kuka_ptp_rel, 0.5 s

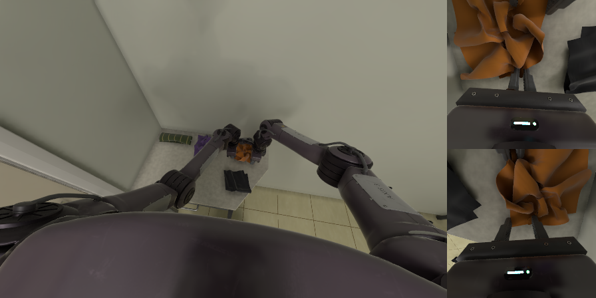R joints 61 11 -90 44 -60 -15 32, 558 -91 815, 6 5 -100, 100 -6 5, 43. L joints 31 -9 -17 45 -17 -75 -53, 562 25 814, 1 -6 -100, -100 -3 0, 9. Torso joints 865. Base. Head 9 57. Camera 125 10 1562, 53 8 -84, 15 -99 0

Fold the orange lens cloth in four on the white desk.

R: PTP_REL {A1 0.70, A2 -4.74, A3 -0.13, A4 -9.56, A5 -2.22, A6 4.18, A7 -3.36}
R: GRIP(43.1)
L: GRIP(0.0)
